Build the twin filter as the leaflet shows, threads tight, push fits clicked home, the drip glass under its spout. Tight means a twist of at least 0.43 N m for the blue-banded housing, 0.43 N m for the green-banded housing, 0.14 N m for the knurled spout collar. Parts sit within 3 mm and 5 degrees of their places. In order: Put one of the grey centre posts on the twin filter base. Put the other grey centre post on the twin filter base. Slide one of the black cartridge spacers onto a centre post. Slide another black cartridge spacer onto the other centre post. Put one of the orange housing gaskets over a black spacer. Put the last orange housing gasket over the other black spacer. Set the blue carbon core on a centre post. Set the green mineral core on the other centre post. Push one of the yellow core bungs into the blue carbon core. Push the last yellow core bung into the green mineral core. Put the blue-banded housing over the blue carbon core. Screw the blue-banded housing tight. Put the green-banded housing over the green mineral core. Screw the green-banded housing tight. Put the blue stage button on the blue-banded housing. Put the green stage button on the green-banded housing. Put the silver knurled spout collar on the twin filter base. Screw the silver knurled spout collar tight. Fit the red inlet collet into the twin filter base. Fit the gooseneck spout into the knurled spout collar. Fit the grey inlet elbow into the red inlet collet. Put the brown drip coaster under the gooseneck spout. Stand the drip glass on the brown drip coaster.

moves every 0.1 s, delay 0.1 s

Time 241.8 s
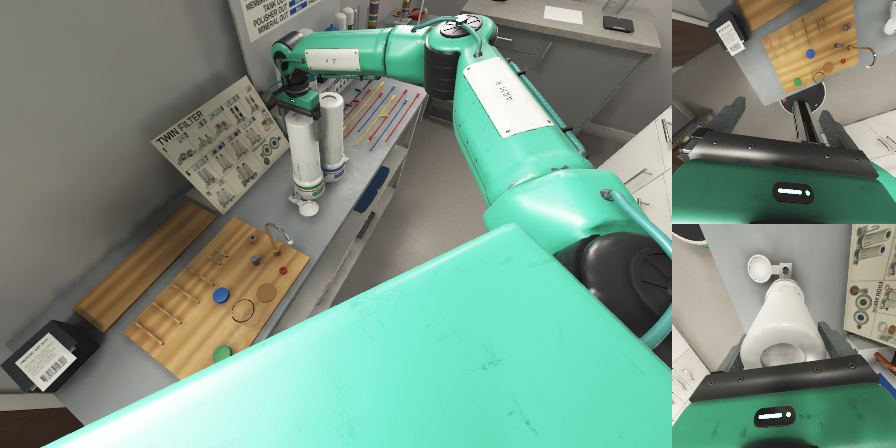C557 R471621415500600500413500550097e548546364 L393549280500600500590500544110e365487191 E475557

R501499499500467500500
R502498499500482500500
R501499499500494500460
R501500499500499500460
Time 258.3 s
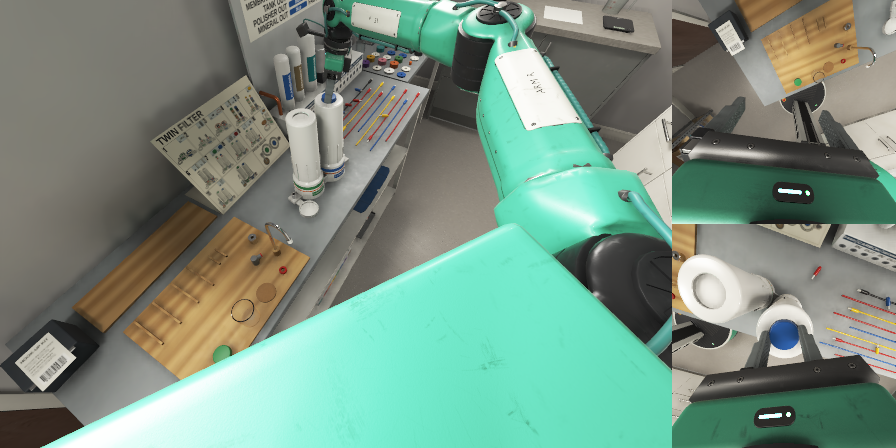C557 R490605437482598501503500600041e559542364 L393548280500600500590500544110e365487191 E475557

R500505499
R500509498
R500513498
R500516498
R499516498
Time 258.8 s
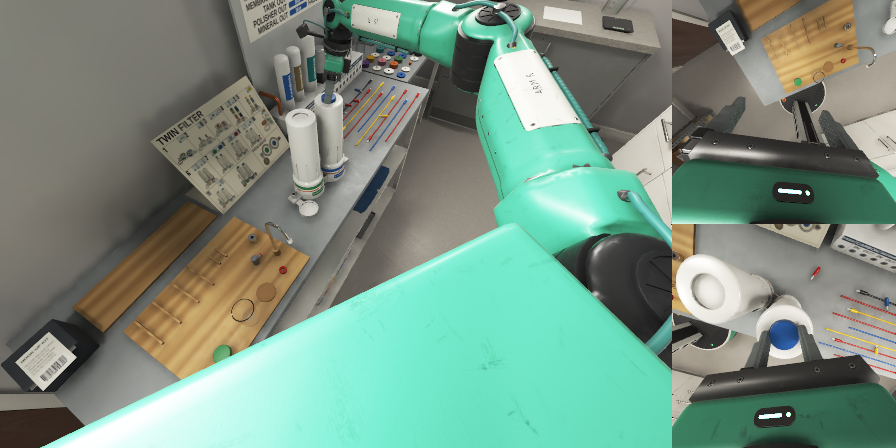C557 R490605438481598502503499600041e559542364 L393548280500600500590500544110e365487192 E475557

hold
R500510498
R501505498
R501500498
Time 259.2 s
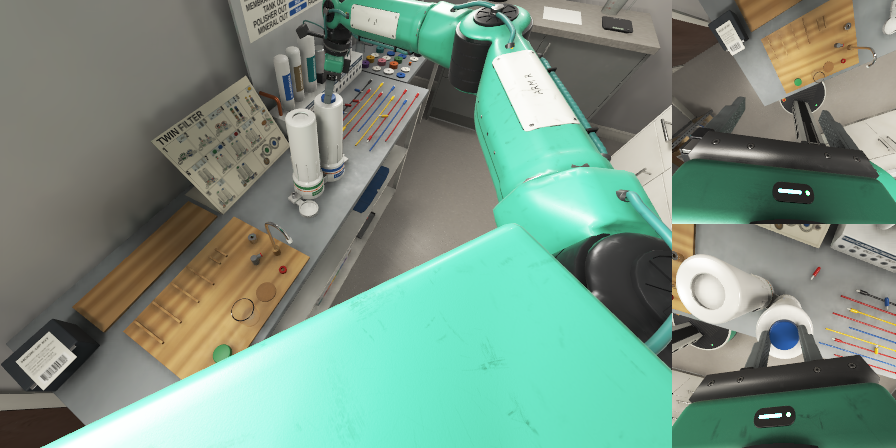C557 R490605438481598502503499600041e558543365 L392549281500600500590500544110e364486193 E475557

R501497498
R501496498
hold
hold
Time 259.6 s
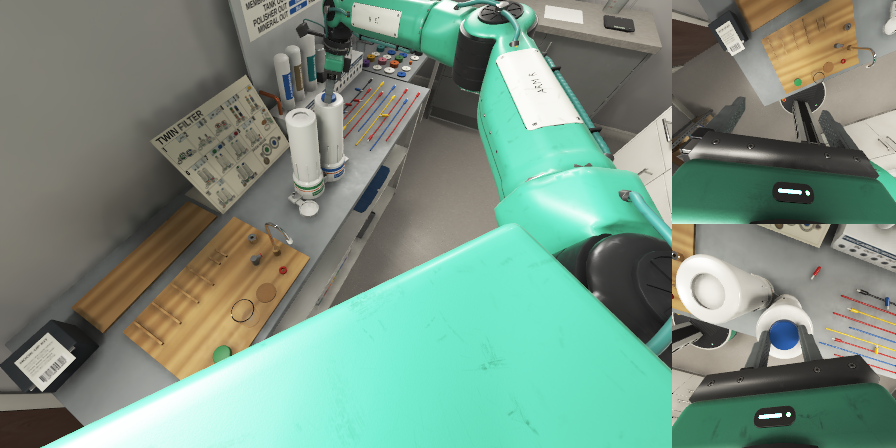C557 R490605437482598501503499600041e560542363 L393548280500600500590500544110e365486191 E475557

R501496498499500500515
hold
hold
hold
R500497498
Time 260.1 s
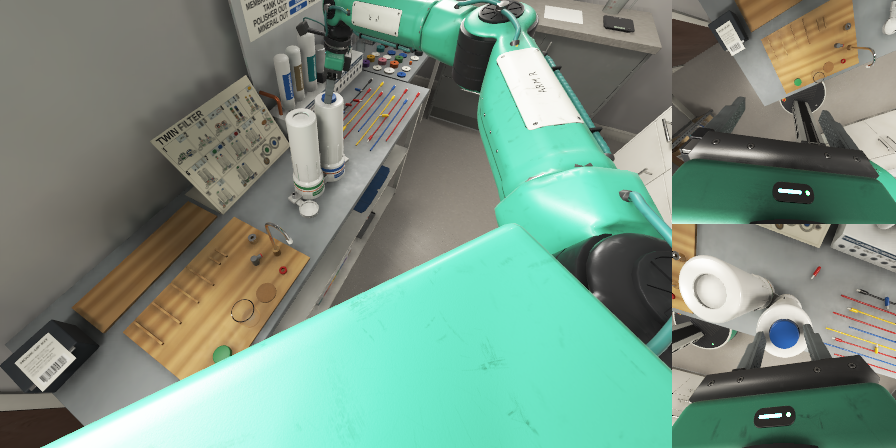C557 R490604437482598501503500600056e560542363 L393548280500600500590500544110e365487191 E475557

R500491498
R497488490e501491499
R492489478
R485492463500498500500
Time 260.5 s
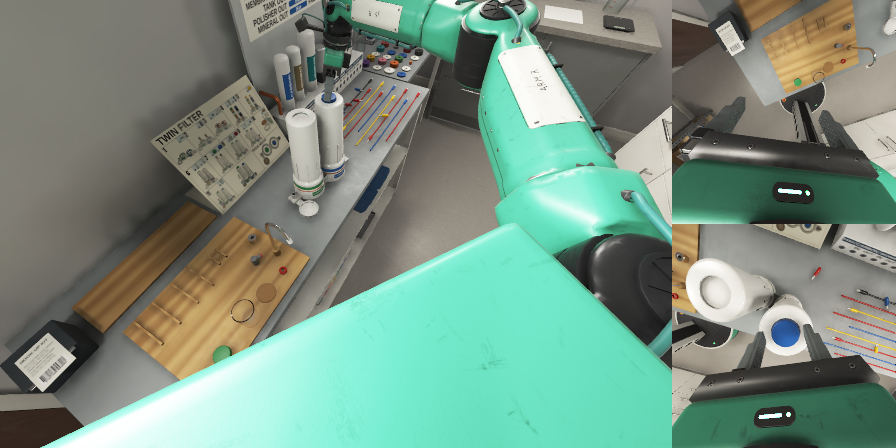C557 R490602436482598500503500600056e560540363 L393548280500600500590500544110e365487191 E475557

R478495450500495500500
R474497441500494500500
R473499438500493500500
R473502437500492500504e503492498
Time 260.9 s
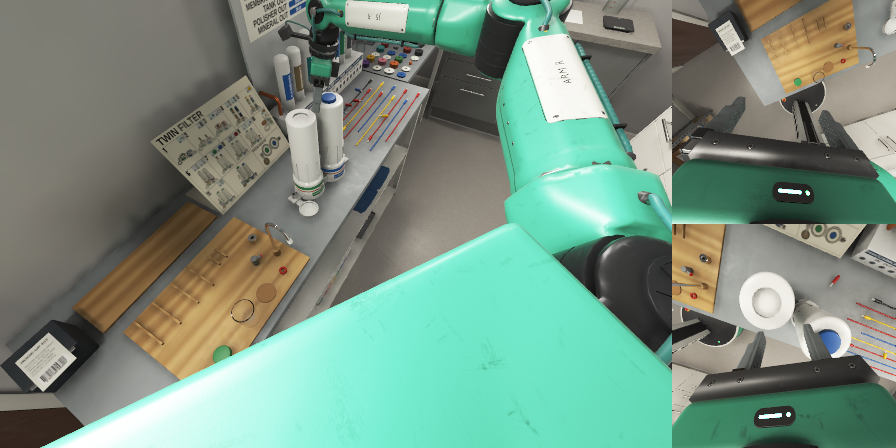C557 R481600417482598500497500600056e567535362 L393549280500600500590500544110e365487191 E475557

R472504437500492500500e496492499
R473504437499492500500e492494500
R474506437499491500500
R475507437500491500500
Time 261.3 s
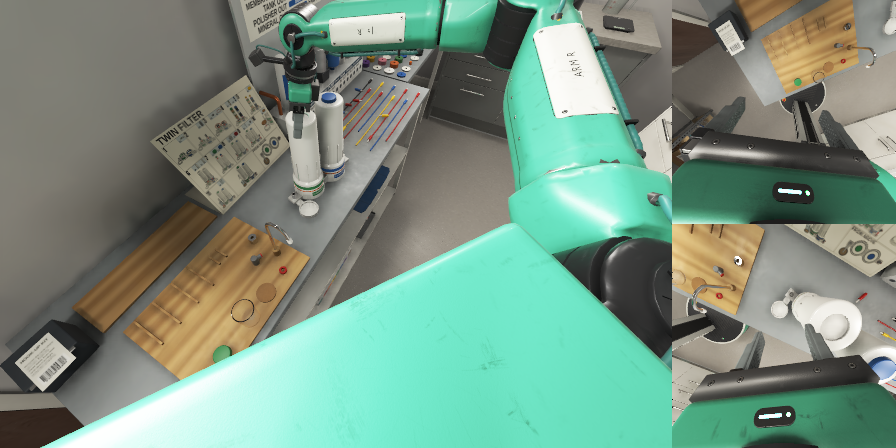C557 R471601394482598498488499599060e567532361 L393548280500600500590500544110e365487191 E475557

R476509437500491500500
R476510438500491500500
R477511438499492500500e473500502
R478512437499492500500e470498501
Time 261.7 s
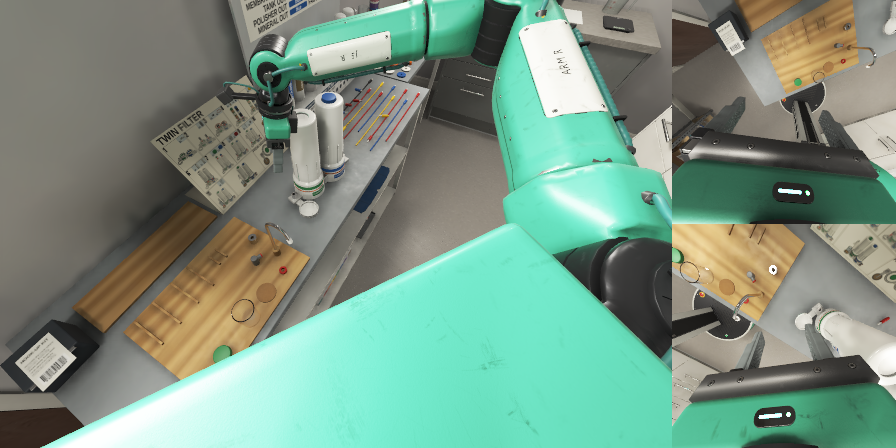C557 R459605365483598496473499596060e561531362 L393549280500600500590500544110e365487191 E475557

R479512437500491500500e467499500
R479511437500492501500e465501499
R479508436500492501500e460501497
R480506439500493500500e457501495
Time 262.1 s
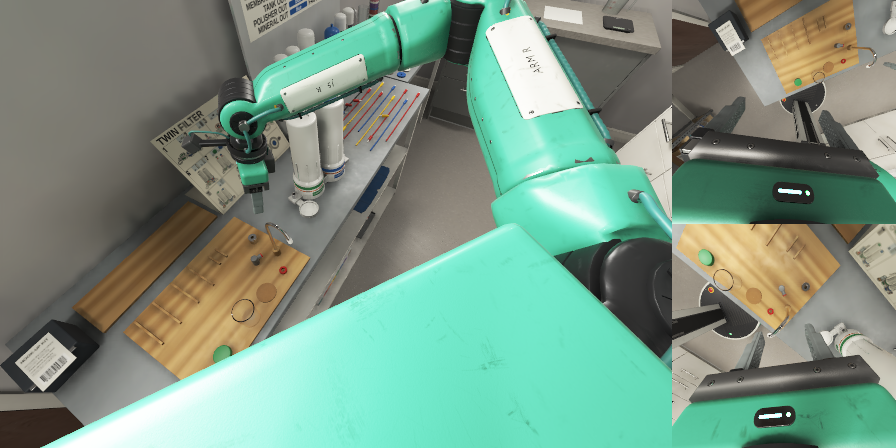C557 R450611338484598494462500592060e547530362 L393549280500600500590500544110e365487191 E475557

R482505443500494500500e458499493
R486503455499495500500
R492501469
R497500483
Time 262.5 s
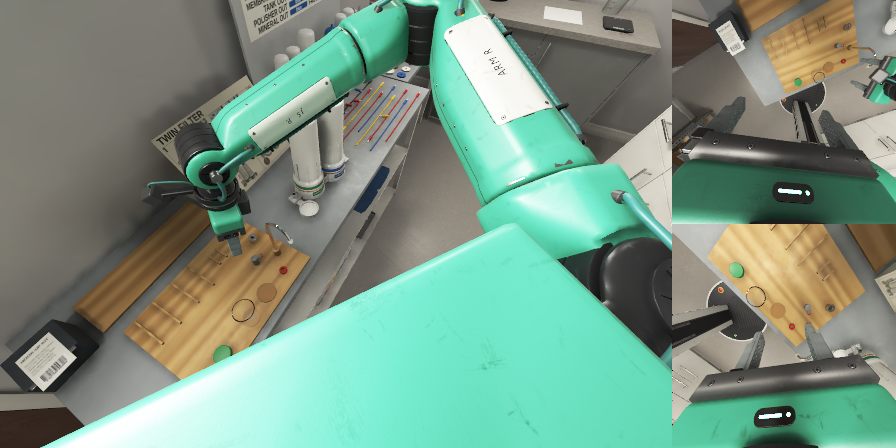C557 R442613315485599492454500589060e530529360 L393549280500600500590500544110e365487192 E475557

R500500494500499501500
hold
hold
hold
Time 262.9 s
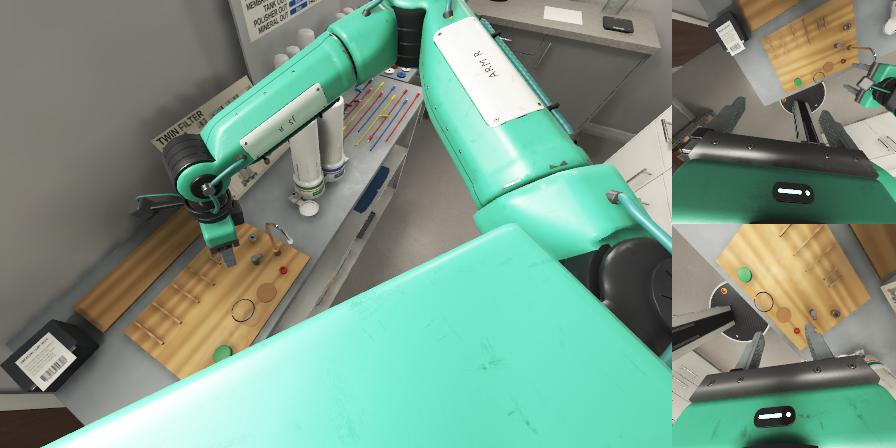C557 R441613311485598492452500588060e527529359 L393549280500600500590500544110e365486192 E475557

R501499499
hold
R502502499e500504500 L502502499e500503503
R502508500e500510500 L502508499e500508503
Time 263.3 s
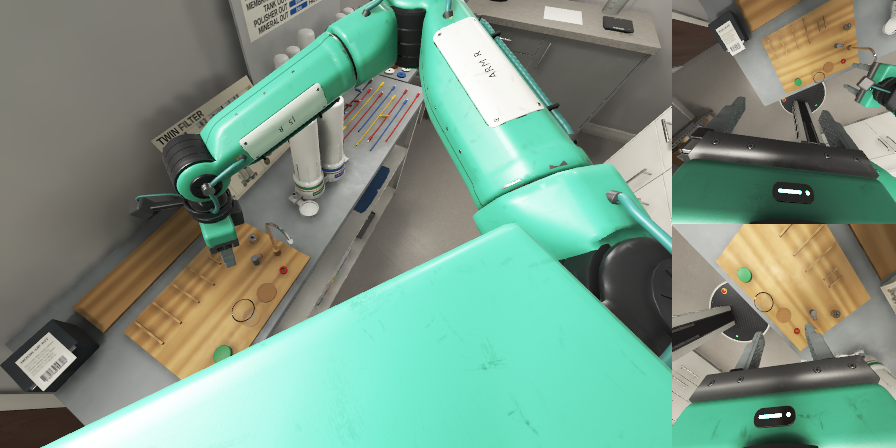C557 R441613311484598492452500588060e527529359 L393549280500600500590500544110e365487192 E475557

R502515500e500517500 L502514500e500515503
R501520500e499522500 L502520500e500520503
R501525499e499526500 L502525499e499523503
R501526499e499526501 L502526499e499522503
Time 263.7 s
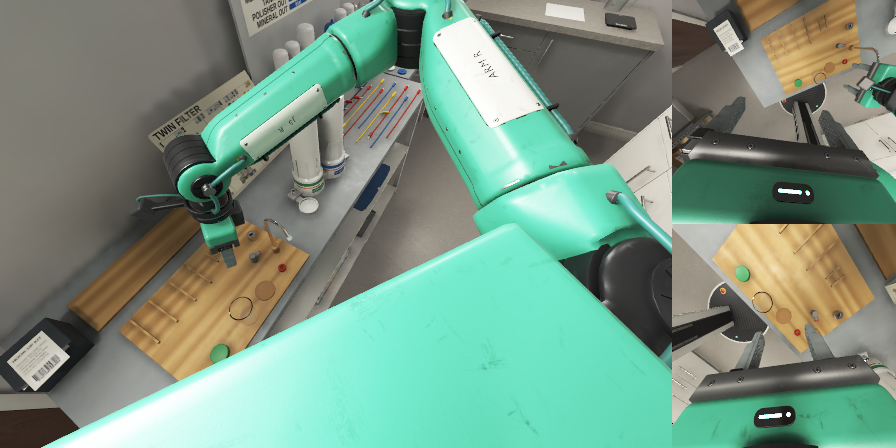C557 R441614311484598492452500588060e527531359 L393549280500600500590500544110e365488192 E475557

R502523499e499524500 L502523499e499521503
R502520500e500522500 L502520499e500520503
R502520500e500522500 L502519499e500521502
R502520500e500522500 L502520500e500521503
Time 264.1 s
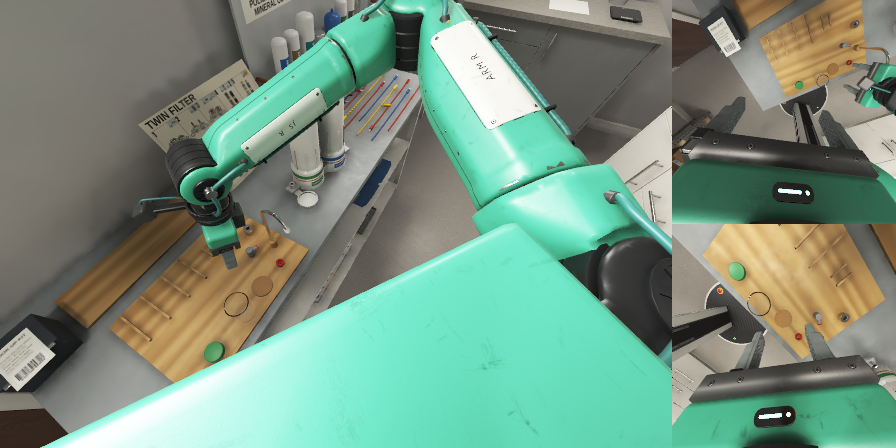C557 R441615311484598492452500588060e527531359 L393551280500600500590500544110e365487192 E475557

R502521499e499523500 L502521500e500521503
R501520499e499523500 L501521500e500521502
R501520499e499523500 L501519499e500521502
R501519500e500522500 L502519499e500521502
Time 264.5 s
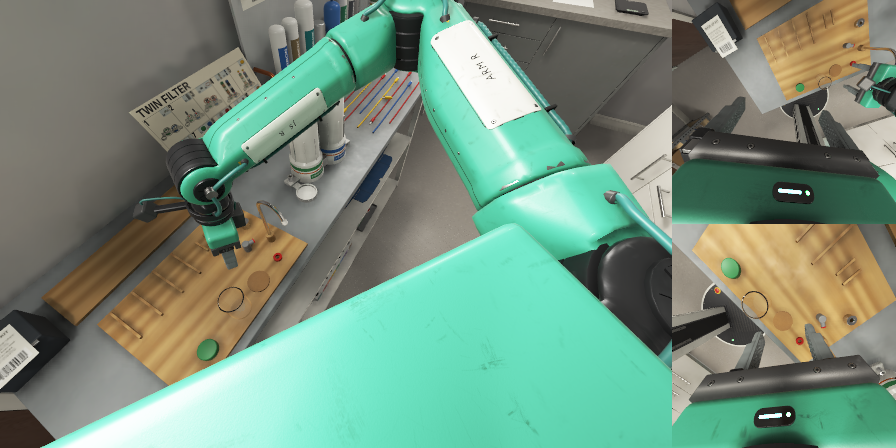C557 R441615311484598492452500588060e527531359 L393551280500600500590500544110e365487192 E475557

R502519500e500522500 L502519499e500521502
R502520500e500522500 L502520499e500521502
R502520499e499522500 L502520499e500521502
R501519499e499522500 L502519499e500521502
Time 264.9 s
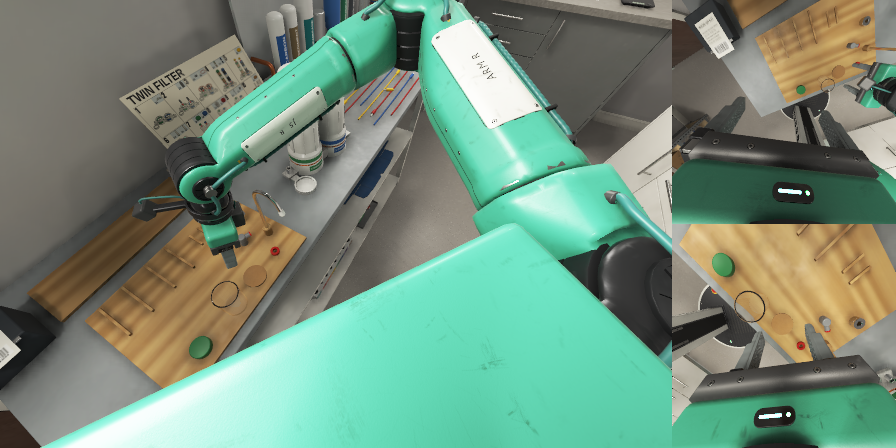C557 R441615311484598492452500588060e527530359 L393550280500600500590500544110e365487192 E475557

R501515499e500519500 L501514500e501520502
R501509500e500513500 L501508500e501513502
L502502499
hold
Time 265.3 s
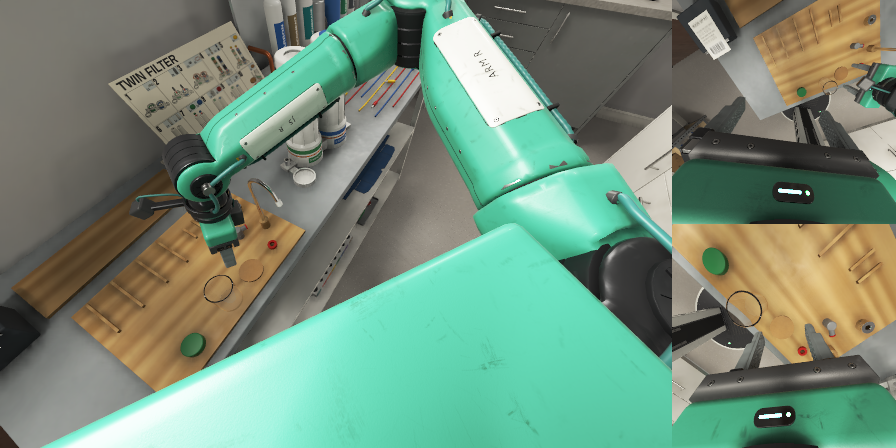C557 R441613311485598492452500588060e527529359 L393548280500600500590499544110e365486192 E475557

hold
hold
R501500499
R500500497
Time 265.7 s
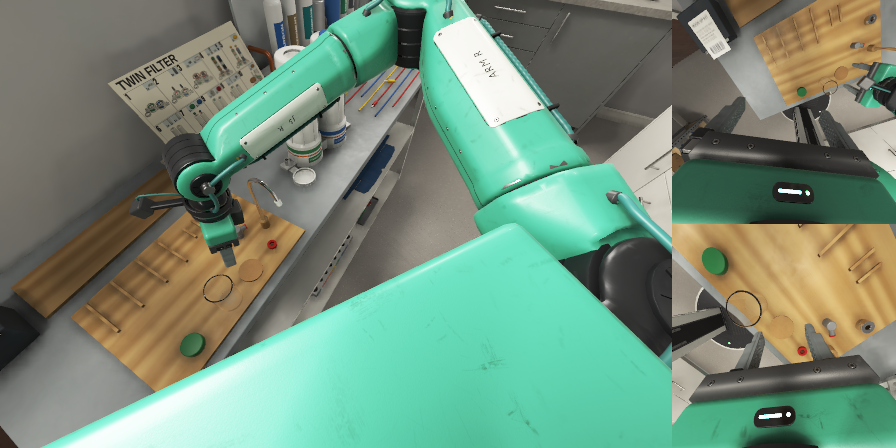C557 R441613311484598492452500588060e527529359 L393549280500600500590500544110e365486192 E475557

R498499491
R493498481500499500500
R487498467500497500500
R481501455500495500500
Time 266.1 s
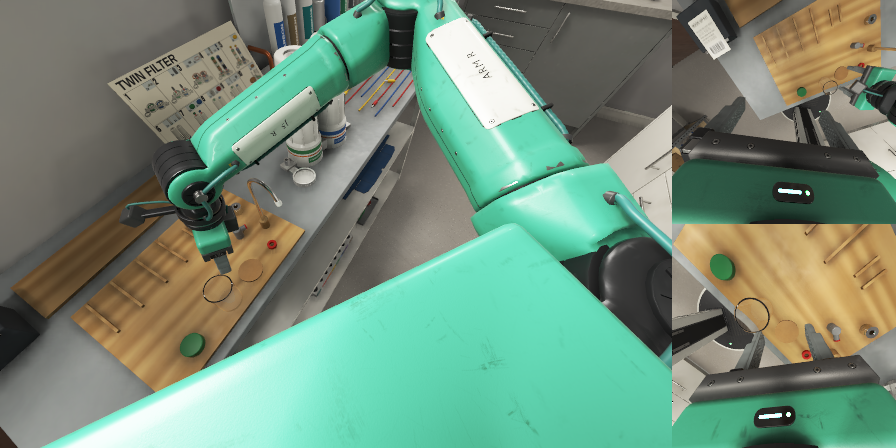C557 R438613305485598491451500587060e524529358 L393549280500600500590500544110e365486192 E475557

R477507447500493500500
R477513444500491500500
R480518445500491500500e451510474
R484520452500493501500e458512475
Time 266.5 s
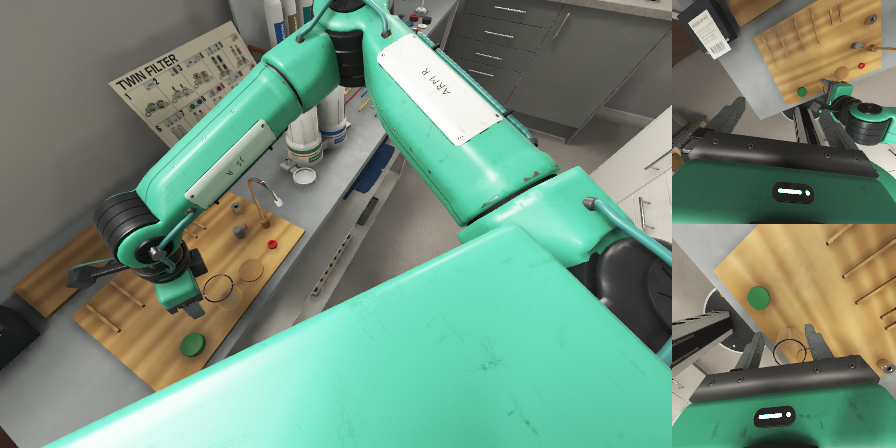C557 R429617284486599490442500582060e505532350 L393549280500600500590500544110e365486192 E475557

R490518464500496501500
R495515476
R499513487
R500511494
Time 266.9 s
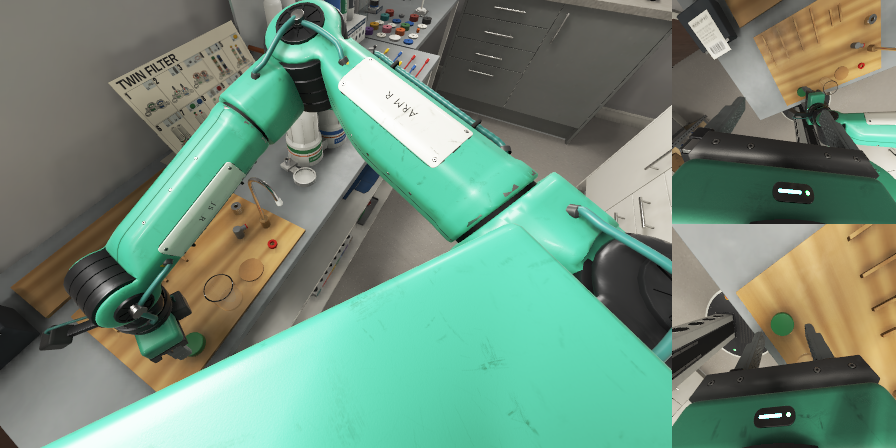C557 R425624271487599489438500578060e491536342 L393548280500600500590500544110e366486192 E475557

R501508498
R501505499
hold
hold
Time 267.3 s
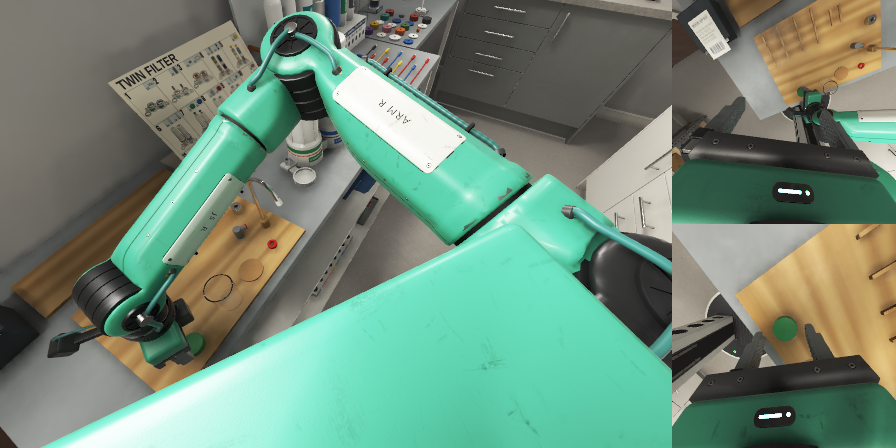C557 R425628269486598489438500579060e489538341 L393548280500600500590500544110e365486192 E475557

hold
hold
hold
R502499501
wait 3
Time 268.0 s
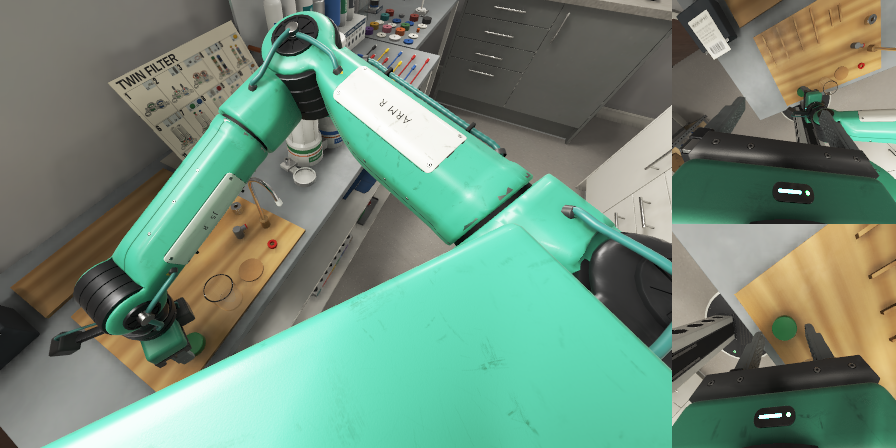C557 R425628269486598489438500579060e490538341 L393548280500600500590500544110e365486192 E475557

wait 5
R501504500
R501509499
R502515499
R502518499
R502516500
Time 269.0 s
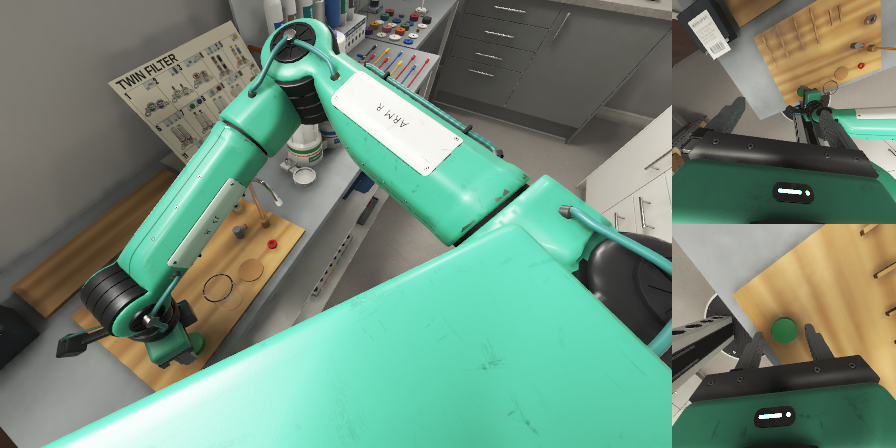C557 R425630269486598489438500579060e489541341 L393548280500600500590500544110e365486192 E475557

R501511500
R501505500
R501501499500500500460
R501499499500500500460
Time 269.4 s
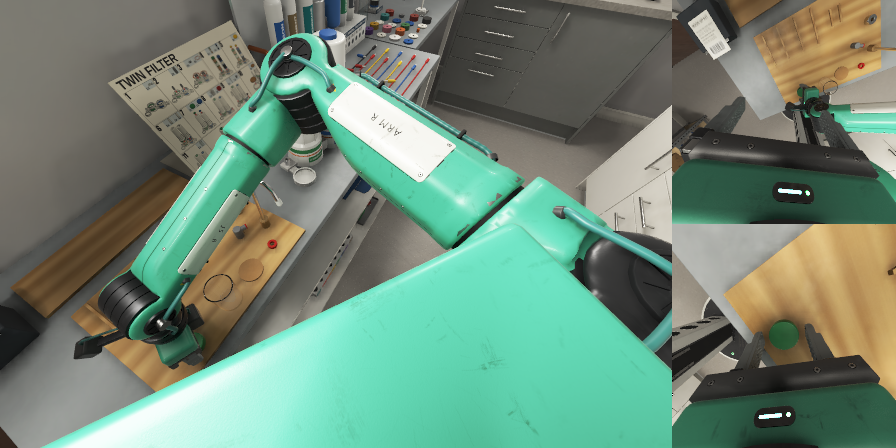C557 R425637269486598489438500579060e488544340 L393548280500600500590500544110e365486192 E475557

R501499499500500500460
R501499499500500500490
R502498500500500500490
R502492500500500500490
